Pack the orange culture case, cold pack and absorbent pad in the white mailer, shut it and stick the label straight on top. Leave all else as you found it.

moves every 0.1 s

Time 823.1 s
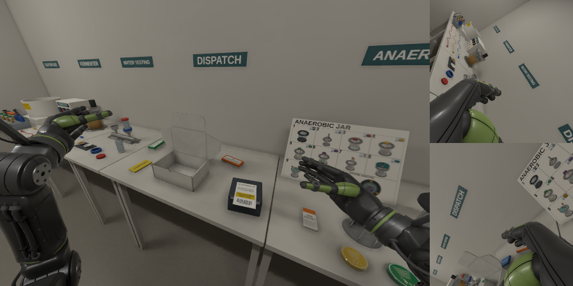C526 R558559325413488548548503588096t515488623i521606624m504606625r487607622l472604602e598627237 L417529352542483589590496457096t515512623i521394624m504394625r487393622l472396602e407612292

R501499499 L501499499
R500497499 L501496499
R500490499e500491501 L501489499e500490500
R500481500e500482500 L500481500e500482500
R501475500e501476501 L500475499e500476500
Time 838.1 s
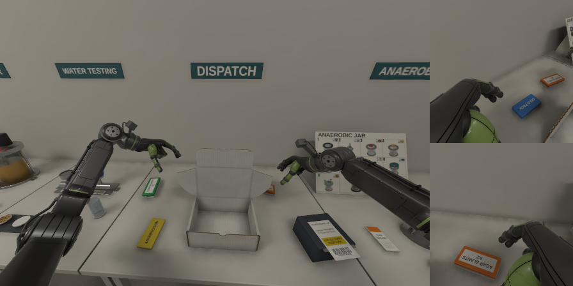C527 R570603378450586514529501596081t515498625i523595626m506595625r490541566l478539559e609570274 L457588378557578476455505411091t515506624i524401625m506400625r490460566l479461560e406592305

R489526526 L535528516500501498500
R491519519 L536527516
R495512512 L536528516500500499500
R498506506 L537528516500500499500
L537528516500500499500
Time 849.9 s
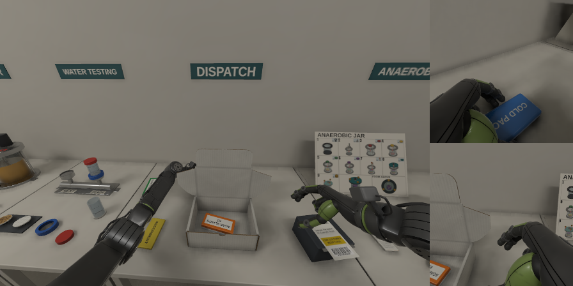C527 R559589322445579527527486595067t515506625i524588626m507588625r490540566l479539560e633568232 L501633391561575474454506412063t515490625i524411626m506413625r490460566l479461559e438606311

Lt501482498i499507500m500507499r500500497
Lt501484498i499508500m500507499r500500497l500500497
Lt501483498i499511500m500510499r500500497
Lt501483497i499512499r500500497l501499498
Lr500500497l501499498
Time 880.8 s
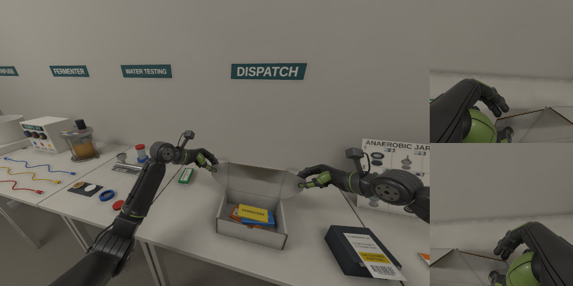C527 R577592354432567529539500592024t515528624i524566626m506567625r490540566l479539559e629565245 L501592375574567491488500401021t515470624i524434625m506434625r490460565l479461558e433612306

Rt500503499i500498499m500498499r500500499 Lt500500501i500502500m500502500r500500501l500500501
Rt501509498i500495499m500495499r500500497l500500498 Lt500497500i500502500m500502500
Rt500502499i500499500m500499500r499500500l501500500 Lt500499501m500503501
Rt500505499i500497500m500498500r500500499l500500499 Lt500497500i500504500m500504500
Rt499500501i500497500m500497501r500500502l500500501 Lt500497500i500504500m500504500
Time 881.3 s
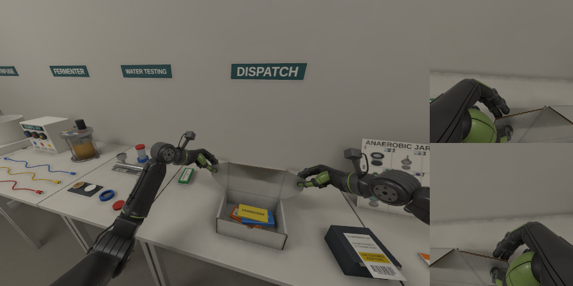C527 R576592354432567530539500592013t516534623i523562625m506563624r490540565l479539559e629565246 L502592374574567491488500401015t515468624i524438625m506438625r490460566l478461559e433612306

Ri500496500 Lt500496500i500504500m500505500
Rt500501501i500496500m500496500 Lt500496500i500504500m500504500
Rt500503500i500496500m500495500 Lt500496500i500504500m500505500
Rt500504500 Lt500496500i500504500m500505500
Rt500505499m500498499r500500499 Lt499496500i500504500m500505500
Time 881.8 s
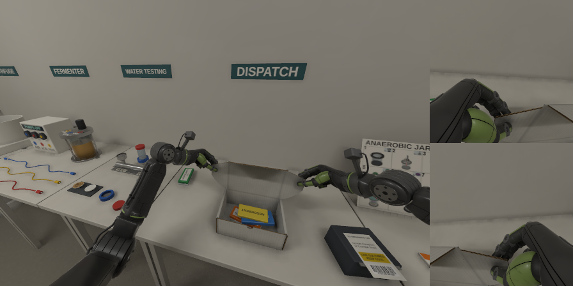C527 R576592354432567530539500592004t515537624i524556625m506556625r490540566l479539559e629565246 L502592374574567491488500401003t516463624i524444625m506445625r490460566l478461559e433612306

Rt500502500m500499500 Lt499501500i500504500m501500500
Rt500503499i500498500m500497499 Lt500498499i500501500m500501499
Rt501508497i499496499m500495498r500500497l500500497 Lt501492497i499502499m500504498r500500499l501500499
Rt501510496i499495498m499494497l501500497 Lt502485495i499504498m499507497r500500497l501500497
R499499499500501500500t501510496r500500497 Lt502483494i498506497m499509496
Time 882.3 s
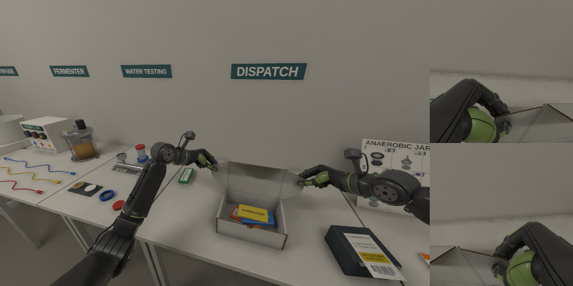C527 R576592354432567530540500592000t515540623i523553625m506555625r490540563l479539557e629565246 L502592374574567491488500401000t515461624i523447625m506446625r490460564l479461557e433612306

R499499498500503500500t501512496i499495498m499493497r500500497l501501498 L499499498500497500500r500500497l501500497
R498499495499507500500t501513495l500500498 L499499495500493500500i499506497r500500497
R497499492499512499500m500493497r500500497l500500498 L498499491500488500500l500500498
R495499490500517499500i499494497m500492496r500500497l500500498 L498499489500484500500r500500497l500500498
R494499489501519500500i499494498l500501498e500500500 L499498488500481500500m499509495l500500498
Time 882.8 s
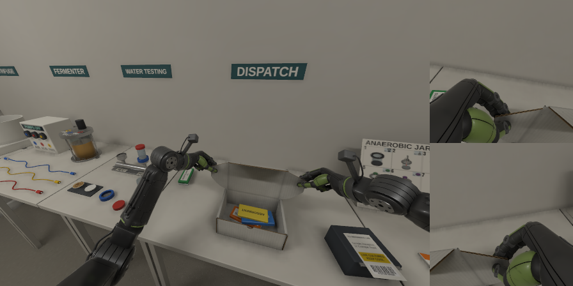C527 R575592351440567543558500582000t515540623i523552624m507555625r490540559l479540554e629565244 L501592372574567506508500400000t515460624i524448624m506446626r490460560l479461554e433615303

R494499490501519500500 L500498488500481500500
R493498491500519500500i499495498m499491496r500501498l500501498 L501499488500481499500r500499498l500499498
R490498490500519501500 L502499487500481500500
R487499489500517501500 L505499484500483500500i499505498m500512494
R483498488500515500500t502509497i499497499m499492496r500501500 L507499481500486500500t503489496i499504499m500509496r500499499
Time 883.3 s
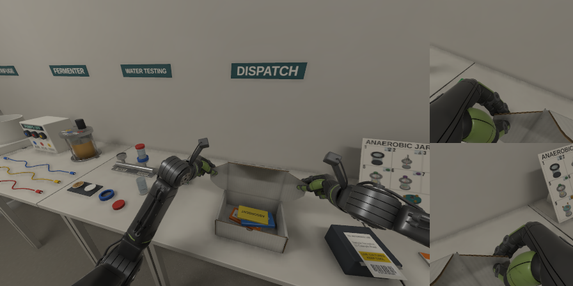C527 R573591347457567561582500558000t514541623i524553624m507556626r491540557l478541551e628565248 L501591366568567531541501409000t514459623i524447624m507445626r490459557l479460552e439619300

R480498488500508500500t501503500i500499500m500497499r500500501 L509499480500492500500t501497499i499502500m500503499r499500500
R479499490t500498500i500500499m500501500 L510499482t499502500i500500499m499498500r500500501
R483500493t500498500i500500499m500503500 L509500486t499503500i500499499m500496501
R486500495t499500499i499498499m500501500 L508500489t499500500i500502499m499498501
R488499496t499499500i499499500m500503501e497497506 L508500491t499501500i500501499m499498500
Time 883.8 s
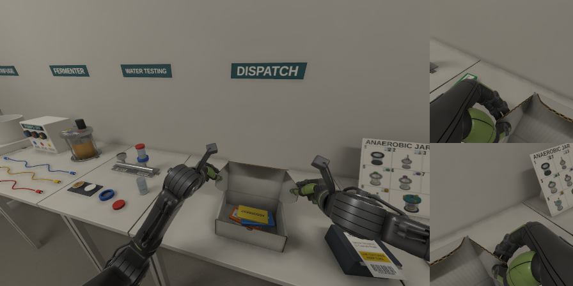C527 R566591343460567563584500553003t515538623i524556625m507557625r491540558l478541551e625566254 L505591359566567535546501411004t514462624i524444625m506443626r491459558l479460552e443621299

R487499496t499494500i500505500m500508500l500500501 L508499491t499506500i500496500m499493500l500501501
R487499497t500491501i500507500m500507500r500500504l501498503 L508499491t500508500i500493500m500493500r500500502l500500503
R487500497t501491501i500507500l500498505 L509500491t500507500i500493500m501495500l500501503
R486499498i500508500m500504500r500499503l500499504 L510500492t501506500i499491500m501496499r499500504l500499504
R486500498t501495500i500508499m500505500r499500502 L510499492t501505500i499492499m501495499r500500504l501501504
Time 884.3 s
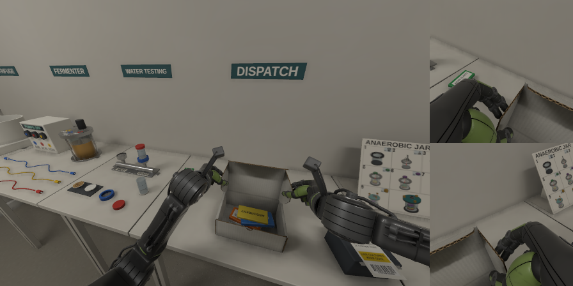C526 R560591341460567563584500554024t515528624i524569625m507566625r491540562l478539556e623566257 L509591355566567534546501411024t514472624i524431625m506435625r490459561l478460556e446622299

R485500499t500496500i500507499m500505500r499500502l500500502 L511499492t501505501i498492500m500495500r500500504l501501504
R484500500t500494500i500506499m500505500r500500502 L512500492t500506500i499493500m500494500e506499502
R484500501r500500502l500500502 L512500493t500504500m500496500r500500502e504497504
R486500501i500501500r500500502l501500502 L511500495i500499500r500500502e502496504
R490500501i500498501r500500502 L507500497i500503500e501497503
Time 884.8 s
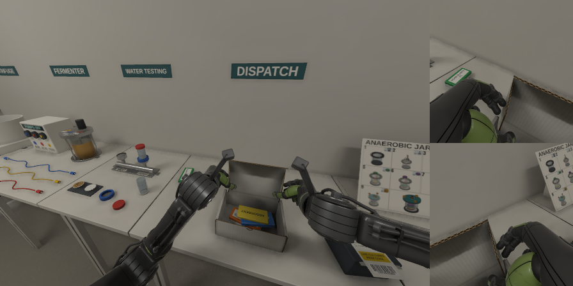C527 R554591341460567563584500554038t515522624i523579624m507572625r490540565l479539559e619566263 L515591352566567534546501411039t515478624i523420625m506428625r490460566l479461559e449621300

R494500500i500496501 L503500498i500505500
Ri500494501 Li501506500
Ri500493500 Li501507500
Ri500493500 Li501507500
Ri501493499 Li501507500
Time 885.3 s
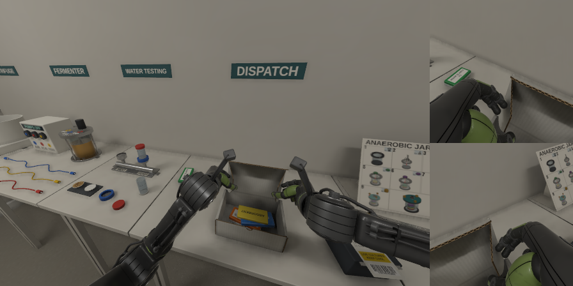C527 R553591341460567563584500554036t515522624i523574626m507572625r490540566l479539560e619566263 L515592352566567534545501411036t515478624i523426625m506428625r490460566l479461559e449620300

hold
Ri500495499 Li500505499
R498499499500500500500
hold
R502500499500499500500t500498500i501500500m500503500 L497499500500501499500t500502500i500499500m500498500
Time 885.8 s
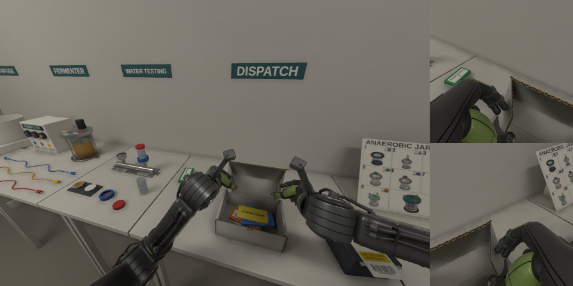C527 R553591341460567563584500554035t515521624i523571625m507572625r490540566l479539560e619566264 L515592352566567534545500411035t515478624i524429625m506428625r490460566l479461559e449620300

R509500496500498500500i500501500 L488499502500502499500
R518500494500495500500t500496500i500505500m500504500e517498475 L480500505500505500500t500505500i500495500m500496500
R523501495501490500500i500505500e521498464 L476500509501510500500i500494500
R526500497502485499500t500496500i500507500m499504500 L475500512502515500500t500504500i501493500m500496500
R524499499503482499500 L478499513503517500500
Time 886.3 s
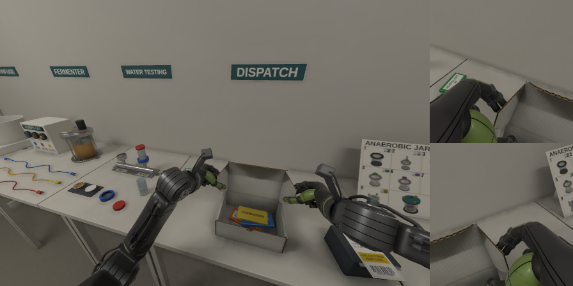C527 R564593339450566556574498568046t515517624i524578625m506578625r490540566l479539560e627567249 L505593356571566523529502404047t515484624i524422625m506422625r490460566l479461559e437622298

R520499500503482498500t500497500m500503500 L481500511504518500500t500503500i500498500m500497500
R516498501503482497500 L485498510504518500500
R514498502503482497500t500498500i500501500m500502500 L487497509505518501500i499499500
R513497502504482497500m500501500 L489497509505518501500m500499500
R512497502504482496500t500498500i500502500m500501500 L490497509505518501500t501502500i500498500m500498500
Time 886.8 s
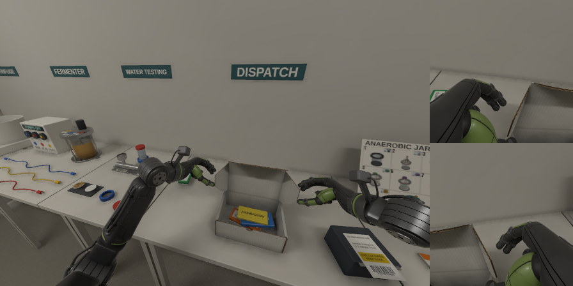C527 R572592340437566541547490588051t515514624i524580625m506580625r490540566l479539560e632565235 L498592361575566503495510401051t515486624i523420625m506420625r490460566l479461559e423618296

R511496503505482495500m500501500 L492496509507517501500
R508495505507483494500t500498500i500502500m500502500 L495496508509516501500t500502500i500498500
R505495506508485493500 L497495508510514501500m500499500
R503495506509486492500t500498500i500502500m500502500 L499495508512514502500t500502500m500499500
R502495507510486492500m500501500 L501495507513513502500m500499500
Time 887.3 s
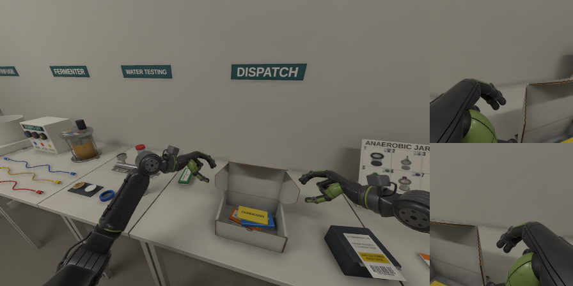C527 R576590343435569532518473595056t514511624i524583625m506583625r490540566l479539560e633562234 L496590365572569494467527410056t515489624i523418625m506418625r490460566l479461559e419614298

R502495507510486491500t501498500m500501500 L502495506513513502500t500502500i500498500m500498500
R502495507510487491500m500501500 L502495507513513502500
R501494506511487492500t500498500i500502500m500502500 L502495507513513502500t500502500i500498500m500498500
R500494506512487493500 L502495506514513501500
R498494505513488493500t500498500i500502500m500502500 L503494504514511499500t500502500i500498500m500498500
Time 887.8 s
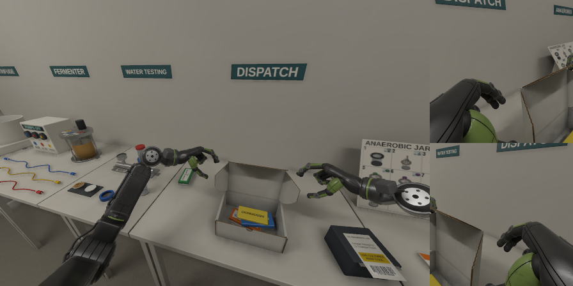C527 R577588347438572531491454588061t515509624i524585625m506585625r490540566l479539560e631570238 L498588369569572495447546429061t515491624i523416625m506415625r490460566l479461559e422611302

R496494505515490495500 L504494503515509496500
R495494504517491496500t500497500i500502500m500502500 L505493502516508495500t500502500i500497500m500497500
R495494504517492497500t500498500m500502500 L506494501516508494500t500502500m500498500
R494494504517493497500t500497500i500503500m500503500 L507494500516508493500t500503500i500498500m500497500
R494494504517493498500e492523509 L506495501515507493500
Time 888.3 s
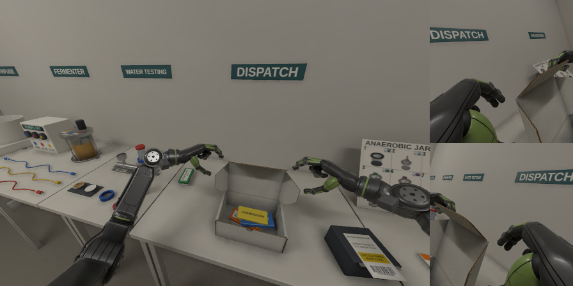C527 R574585350437564543476431568067t515506624i524588625m506588625r490540566l479539560e628582241 L501585371577564504444570455067t515494624i524412625m506412625r490460566l479461559e427613302

R491495504516493498500i500502500m500502500e492519510 L509494500514506494500t500502500i500498500
R484495506512495498500e491515513 L516495496511505495500
R477496506506498499500t500499500i500501500m500501500e492508513 L522496493506503497500t500501500m500499500
R473498505499501500500e496497511 L524499490499499501500
R473499502494503500500t500499500i500501500m500501500e501486508 L523499488495496503500t500501500i500499500m500499500
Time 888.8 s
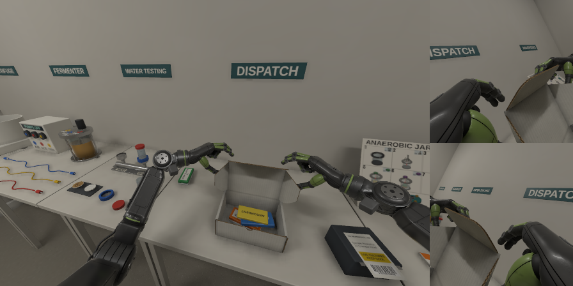C527 R564583354435560547472424559071t515504624i524589625m506590625r490540566l479539560e624586247 L512583368579560507445576465070t515496624i524411625m507410625r490460566l479461559e434615303

R477499501493504500500t500499500e503480507 L520499489493496503500
R483499500494503500500 L514500491494497503500
R491499500496502500500 L507499495t501500500
Rt502501500 L502499498
Lt502499500
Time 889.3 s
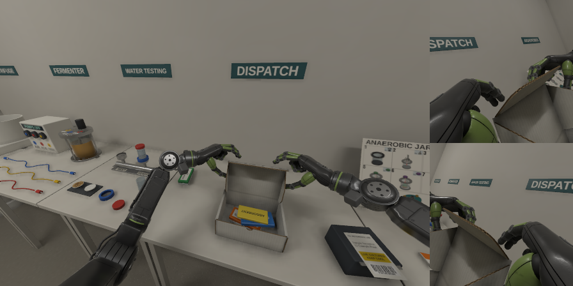C527 R558583354437564544474429565073t513502624i524590625m507590625r490540566l479539560e626578249 L517583365577564506444571458073t514498624i524410625m507410625r490460566l479461559e435615303

Rt503502501
Lt503498500
R498500498499500500500t502504501i500498500m500499500 L500500499499500501500t502496501i500503501m500501500
R497502497496500499500t501510500i500495500m500496499r500501499l500500499 L501502497497500503500t501491501i500505501m500504500r500500499l500499499
R497503496494500497500m500496500r500500497l500500497 L501504495496500505500t501486500i500507500m500506499r500500497l500500497
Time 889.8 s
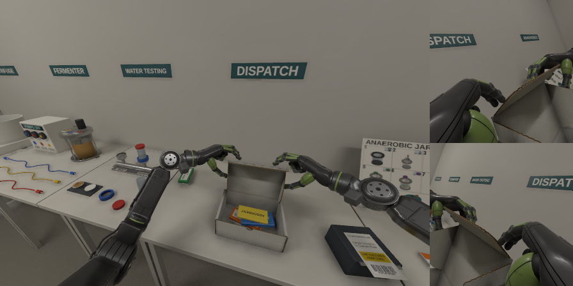C527 R558584353438566542473432568065t513507625i524586625m506588625r490540565l479539559e626577249 L517584365575566504442568456065t514493625i524414626m506413625r490460566l479461558e435615304

R496503495494500497500t502507500m500497500r500500497 L501504493496501506500t501487500i500506500m500505500
R496503491497499498500t502507500i500496500m500496500r500500497l500500497 L499504490499502504500t502497500i500501500m500501500r500500497l501500497
R495504484504497498500t502507500i500495500m500496500r500501498 L497504483504503499500t502503500i500499500r500500502l500500502
R494505479510495499500r500501498l500501498 L495505478509505496500m500500501r500500502l500500502
R493506478512494500500m500498500r500501498l501501498 L494507478511506494500
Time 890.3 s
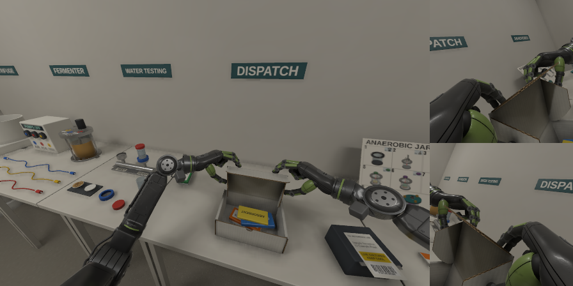C527 R556586346438566542467429563056t514512624i524584625m506582625r490541561l478540555e627578245 L515586357574567504439571464061t514491624i524415626m506415626r491460565l479461558e432617301

R493508479513493500500t501503500i500498500r500500499l500500499 L493508479511506493500t502500500i500501500m500501500r500500501l500500502
R493510480513492499500t501500500i500499500m500501500r500500501l500499501 L494510480511507493500
R493511480512492499500t500499500i500501500 L494511480511507494500t501497500m500502499
R493512481512492499500r500500501 L494512481510508495500t501492500i500503500m500503500r500500499l500499499
R494513481511492499500 L495513482510508495500i500503500m500503500r500500497l501500497
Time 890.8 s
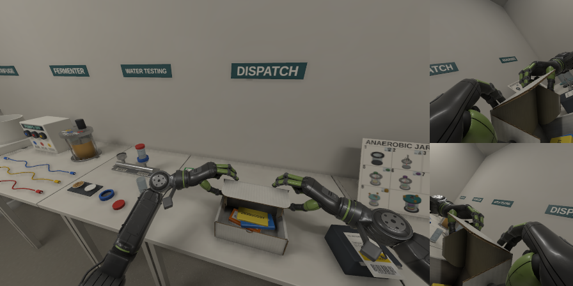C527 R553591336433557548459418540059t513511624i524586625m506583625r490541561l478539556e625595237 L512592347582557506444582487057t514489624i524415626m506418625r491460565l479461559e430626290

R494515483510492499500i500499500e487530490 L495514483509508495500i500504500m500503500l501500497
R495514485506494499500t501501500i500498500 L495513485505506498500t501497500i500502500m500501500r500500499l500500499
R497509490496500498500i500497500 L496507490498500504500t500501500i500501500m500499500r500500502l500500501
R499502494488505497500t503501500i500496500r500499505l500500504 L497502495491495509500
R500498495484507497500t504500500i500495500 L497498497488493511500l500500502
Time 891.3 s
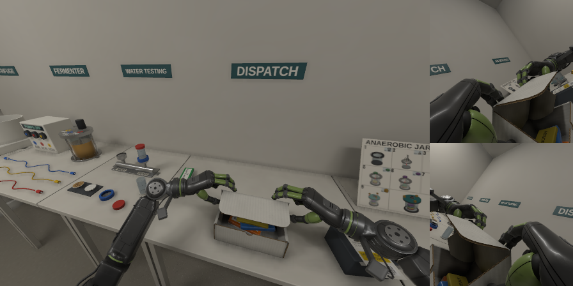C527 R552596331435561544455421543057t513511624i524584625m506583625r491540564l478539558e624598233 L510597342579561504440579486056t513488624i523416626m506419625r491460565l479461558e427628285

R501497496483508497500t503503500i500498500m500499500 L497497498487493511500
R501497497484508497500t501508500i500498500m500497500r499501499l501500499 L497496498488492511500i500502500
R501496498484507498500t500505500i500499500m500498500r500500498l500500499 L497497498487492511500i500501500
R501496497483507499500t500498500i500499500m500501500r500500499e508461505 L497496498487493510500
R501497497482507499500t500496500i500501500r500500501l500500501e506464505 L498497498486494509500t501502500i500499500m500499500
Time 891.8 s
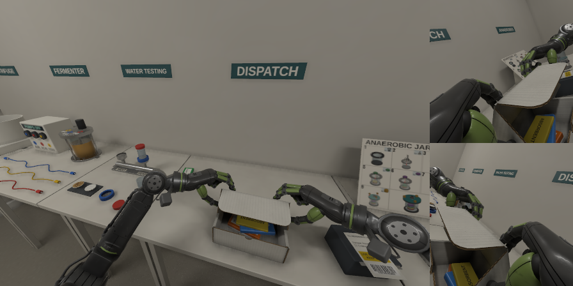C527 R553596329443576531460441570054t514514624i524583625m506582625r490540565l478539558e631578234 L509596341565576497429559461056t513489624i524417626m506419625r491460565l479461559e420621291

R500497497482506500500t500495500m500503500r500500501 L498497498485494509500
R499497498482506501500t500498500m500501500 L499497498484494509500t500502500i500498500m500498500
R499497499482505501500t500497500i500502500m500502500 L500497498484495508500m500498500
R499498499482505501500t500496500i500503500m500503500 L500498498484495508500t500502500i500498500m500497500
R499498498482505501500e498484511 L499498498485495508500
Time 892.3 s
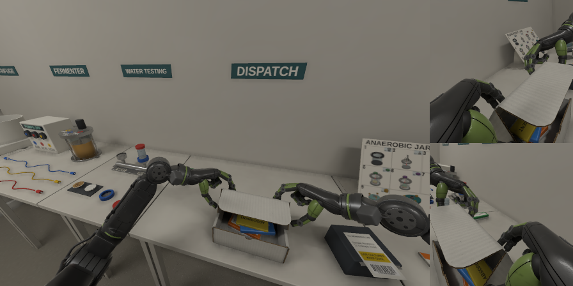C527 R553596327444582510468468589063t514508624i524587625m506585625r490540565l478539559e631568238 L508596340553582479427532440062t514491624i524413625m507415625r491460565l479461559e420614298

R498497498482505501500t500496500i500503500m500504500 L499498498485495508500t500504500i500497500m500497500
R499497498483505502500 L499498498484495508500t500503500
R499498499483506503500t501496500i500505500m500504500 L500498498484495506500t500505500i500496500m500494500
R499499499484506504500m500503500 L500499499484495504500t501504500i500496500m500495500r500500501
R499499500485506505500t501495500i499505500m500505500 L500499499484494504500t501505500i500494500m500493500
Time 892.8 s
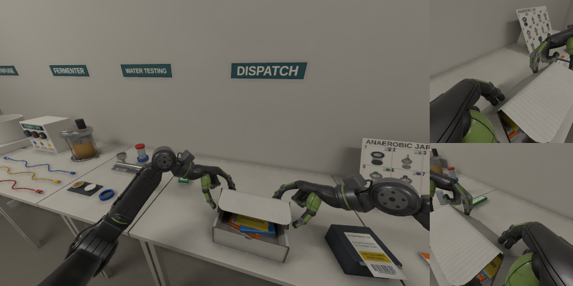C527 R553595326439579490479496598074t514503624i524592625m507591625r490540565l478539559e630562243 L508595339547579460431504428075t514497624i524407625m507408625r491460566l479461559e422608305

R499498500485507505500i500502500m500504500r500500501 L501499500484493504500t501504500i500497500m499494500
R498499500487509503500i500501500m500503500 L502499499488491503500i500499500
R495500500493513500500 L503500498494487503500i500501500
R493501500497516497500i500499500m499500501 L504501496499484504500t500497500m500501500
R493501499499518496500 L505501496502482504500t500492501i500503501m500504501r499500499l500500499
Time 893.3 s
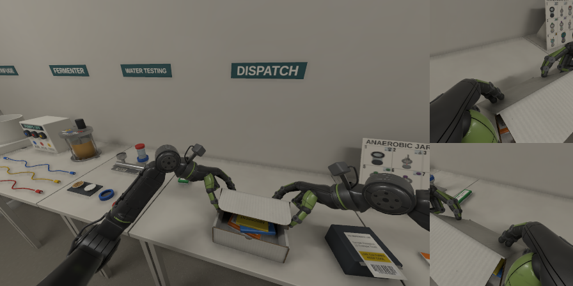C527 R551595327436576492502511599080t515500624i524594625m507596625r490540566l478539559e629558245 L510595338551576460450489414079t515499624i524406626m506403625r491460566l479461559e423607306

R492501500500518496500t500501500m499498501 L506501496502483504500t500492501m500505501r499500497l500500497
R493501500500515496500 L506501497502485503500t500502500i500501500r500500501l500500501
R494501501500512497500m499498500 L505501498502488502500t502506499r500500501
Rt503501500m499498500 L503500498501494501500t504506499i500499499m499503500r500500502
Rm499498500 L502499497t505504500
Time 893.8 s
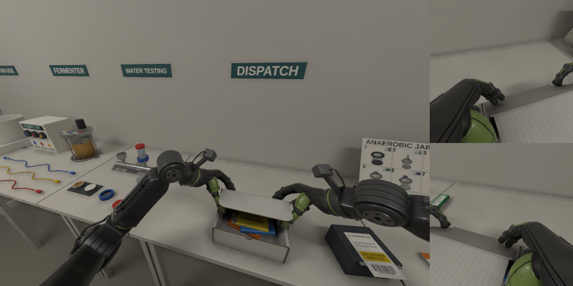C527 R549596328439579506522510597079t512500624i524593625m506594625r490540566l478539559e628555247 L512596338555579474469490405078t512501624i524407626m506407626r490460566l478461560e424607306

Rt505501501
Rt506501501m500498500 Lt505501501
R498499499 Lt506499500
R499499499500499500500t506500501i500501500m500499500 L501500498500501500500i500499500m500499499
R500498499501495500500t506500501m499500500e501498498 L500500499499503500500t506498500
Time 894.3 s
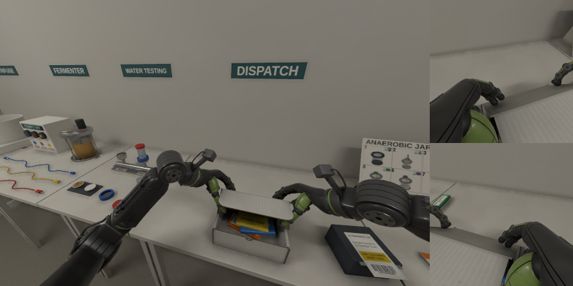C527 R549596328439579505520509598080t515499625i524594625m506594625r490540566l478539559e628555246 L512596338555579473468490406080t515502624i524407625m506407625r490460566l478461560e424607306

R502498499502491500500t505498500i500503500m499502500 L498499500499506500500t504499501i500499500m500498500
R505498498502488500500 L497499501499508500500i500499500m500498500
R506498498503487501500t499496500i500503500m500504500 L496500501499509499500t500501501i500498500m500497501
R506497498504486501500t497497500 L496499501499510499500t497501500
R506498498504486501500t497497500i500503500m501504500 L495499501498510499500t497501500i500498500m499498501
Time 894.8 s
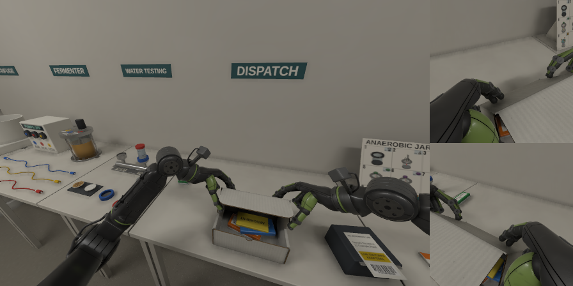C527 R552595327438578495496504600088t517495625i524598625m506598625r490540566l478539559e629557244 L510596338551577463453489413083t517502625i524404625m506403625r490460566l478461560e423607306

R506497499504486501500t498499500m501502500 L495499502498510499500m499499500
R505497498504487500500t499500500i500501500m501500500 L495500502499509499500t499502500i500499500m499499500
R503494495506489499500t499501500i500499500m500499500 L496500501499509499500
R501493493508491498500i500498500 L496500501498510499500i500499500m500499500
R499493492508494497500t500506501i500495501m500497500r500500499l500500499 L495500501498510499500
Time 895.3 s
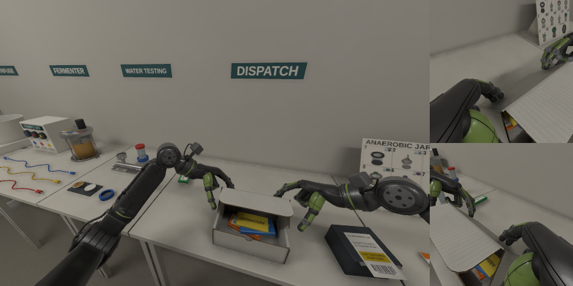C527 R554593325441580491476493597088t515495625i524598625m506599625r490540566l478539559e630561242 L508596339545575452437488423088t515504625i524402625m506400625r490460566l478461560e423605307

R497494492505496498500t500501500i500499500m500499500r499500500l501500500 L496500500499508499500t500501500i500499500
R497496493501497498500t500506501i500497501m500497500r500500499 L497499500499507499500
R498499494498498499500t500505500i500496500m500497500r500500497l500500498 L497498499t500502500i500498500m500499500
R498501496496499500500 L497496496
R498502496494500501500t500503500i499497500m500498500r500500497l500500497 L497495493501499499500t500502500i500498500
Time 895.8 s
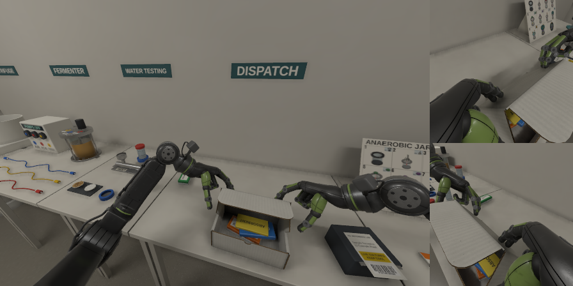C527 R553592322443581488473495596077t516503625i524594625m506595625r490540563l478539557e631560241 L506596338542574447432488428092t515507625i524400625m506399625r490460566l478461560e424605308

R498502495492501501500t500495499i500502500m500501500r500500502l500500502e498496505 L497495491
R498503495491501501500t500494499i499503500m500502500r500500502l500500502e498495504 L497495491e499503497
R498503496492501502500m500502500r500500502 L497496491
R498504495492501502500t500496500i500503500m500502500r500500501l501500501 L498497491t500499500i499501500m500501500
R498504495491502502500i500502500m499502500 L498497490499501500500t500494501i499504501m500504500r500500499l501500499
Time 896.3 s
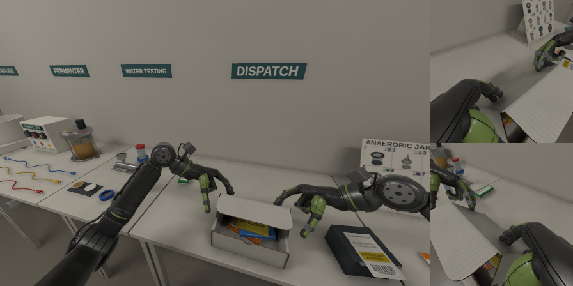C527 R553594320440577478475508596088t515496625i524599625m507599625r490540565l479539559e630559242 L505594334543574448432489428092t515506625i524400625m506400625r490460566l478461560e422606306

R498503496492502502500m499501500 L497498491498501501500t500499500i500501500m500501500r500500499l501500500
R499503497494501502500 L497500492498501502500t500495501i500503500m500503500l500500499
R499502497496501501500i500499500 L498500493498501501500t500495501i500503500m500504500r500499498l500500498
Lr500500497l500500497
R499500498499500500500m499498501 L499499498499501500500t500504499i500498500m500500501r500500501l500500501
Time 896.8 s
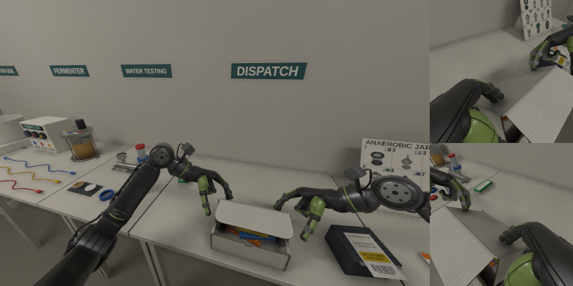C527 R552595319437573473477515596089t515495625i523598625m507601625r490540566l479539559e630560243 L504594331541573445431485429081t515500626i523404626m506402625r490460563l479461557e421606306

hold
Rm499497501
R499499499498500501500t500499500i500502500m499499501 L500499499498499501500i500499500m500498500
R499497500493502503500 L500497500493498501500
R499496500488504505500t500497500i500502500m499500501 L501496502487497501500t500502500i500498500m499497500
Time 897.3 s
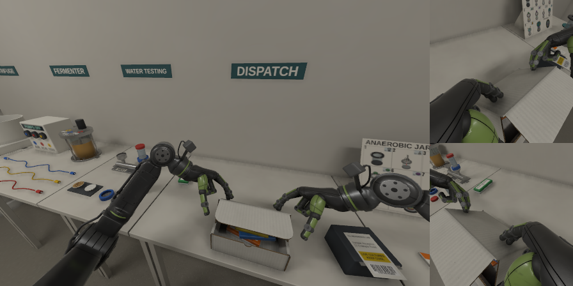C527 R552594319434569470478520595092t515494625i524600625m506601626r490540566l479539559e629560244 L504593331541569440432479430090t515505625i524401626m507400626r490460566l478461560e422605307

R499494501485504507500 L500495503484497501500m500499500
R499494501485505507500t500498500i500502500m499500500 L500495502484496502500
R498494500486507506500 L501495500487493503500
R496495499489509502500i501500500 L502496498492490504500t500499500i500501500
R493496498494512496500i500499500m500499500e499486500 L504497496498488506500t500494501i500503501m500503500r500500499l501500499
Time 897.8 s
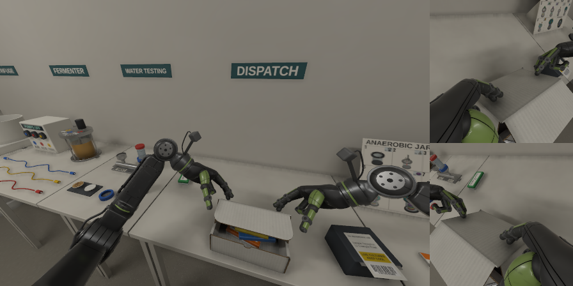C527 R551591319425556465488541590095t515492624i524602625m506603626r490540566l479539559e628559246 L505591331546557432443460428092t515506625i524400626m507399626r490460566l478461560e424603309

R491497498498513491500t500502501e500481497 L505497494503486507500t500490502i500505501m500505500r500500497l501500497
R491498498500514490500t500507502i499497501m501497500r500501499l500500499e498480499 L505497494506486508500t500487502i500507501m499507500
R491499498502514490500t500512502i500495501m500494500r500500497l500500497 L505499494507486508500t500492501i500504500r500500497l501500497
R491499498504513490500t500516503i500492502m500492501 L505500494508487506500t500492500i500504500m500505500r500500497l501500498
R492501498506510490500t500509501i500495501m500495500r500500497l501500497 L505502494510491504500t500491500i500505500m500506500l500500498
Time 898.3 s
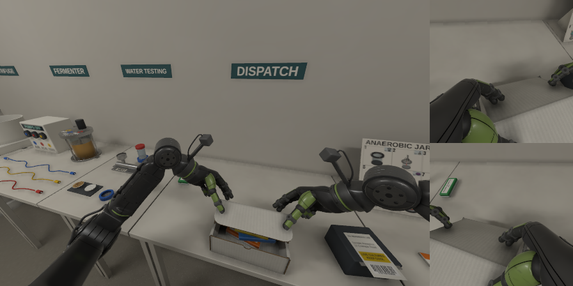C527 R547592319430570486518537591076t515505627i524595627m506597626r490540563l479539556e628549245 L509591330553571452469464412070t515491627i523408627m507405625r490460561l479461555e423601310

R494504497511505491500t500510501i500495501m500494500r500500497 L503504495514495501500t500493499r500500497l500500498
R496505497514502492500t500504500i500498500m500497500r500500497l501501498 L502506495516499499500t500494499i500504500m500506500l500500498
R498505498514500494500t500497499i500501499m500501500r500500497l500501498 L501506496515501498500t500502499i500500499m500501500r500499497l500499498
R499505500512500495500t500494499i500503499r499501499 L500505498513501498500t500509499i500496499m500498500r500499499
R499505500511500496500t500495499r499502500l500501500 L500505500512500498500t500512499i500496499m500498500r500500505l500500504
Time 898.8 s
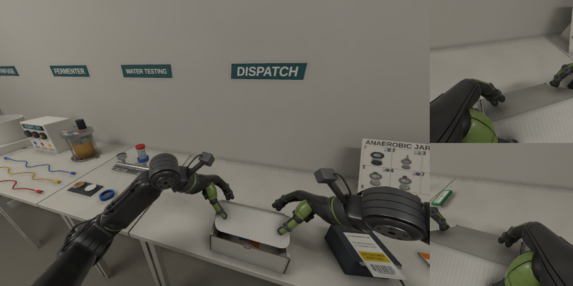C526 R546595320439579505524513596076t516504626i524594627m506596626r490540559l479540553e628549244 L510595329555579474470489405068t516492625i524410626m507409625r490459558l479460553e419604306

R500504500510500497500i500501500m500500499l500500501 L500505500511500497500t499505499m500501500r500501508l500501507
R500505500510499497500m500499500 L499504499510500497500t500495500i500503500m500505500r500500505l500501505
R500505500509500497500 L499504499510500498500t500492500r500499500l501500500
R499504500509500497500 L500504500509500498500r500500497
R500503500509500497500i500499499e500506499 L500504501509501497500t499494500i500502500m500503500r500500497l501500498
